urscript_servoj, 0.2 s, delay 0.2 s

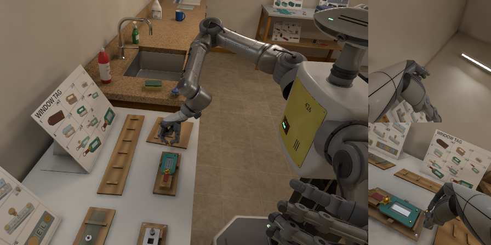R joints 83 64 -95 125 -140 56 -72, 532 -149 67, 2 25 -97, 100 -7 0, 0, tips 18 41 123, 19 63 124, 7 49 68, -11 47 60. L joints 0 40 79 140 -97 69 -106, 342 427 492, 80 -60 3, -55 -75 -37, 104, tips 9 10 133, 25 -112 135, 7 -113 135, -11 -113 131. Torso joints 737. Base. Camera 508 642 765, -3 -80 -59, -100 -1 6
servoj([1.4444, 1.1248, -1.6625, 2.1866, -2.4421, 0.9735, -1.2550]) # right
rq_move(255) # right
set_thumb([0.018, 0.041, 0.123]) # right
set_index([0.019, 0.063, 0.124]) # right
set_middle([0.007, 0.049, 0.068]) # right
set_ring([-0.011, 0.047, 0.060]) # right
servoj([0.0086, 0.7038, 1.3810, 2.4453, -1.6974, 1.2040, -1.8430]) # left
rq_move(0) # left
set_thumb([0.009, 0.010, 0.133]) # left
set_index([0.025, -0.112, 0.135]) # left
set_middle([0.007, -0.113, 0.135]) # left
set_ring([-0.011, -0.113, 0.131]) # left
set_torso([0.737])
set_base([0.000, 0.000, 0.0000])

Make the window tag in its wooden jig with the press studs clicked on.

servoj([1.4549, 0.9656, -1.6580, 2.1080, -2.4346, 1.1183, -1.2283]) # right
set_thumb([0.018, 0.048, 0.120]) # right
set_index([0.020, 0.055, 0.120]) # right
set_middle([0.007, 0.049, 0.067]) # right
servoj([0.0081, 0.7021, 1.3836, 2.4465, -1.6938, 1.2035, -1.8442]) # left
set_base([0.000, 0.000, -0.0001])
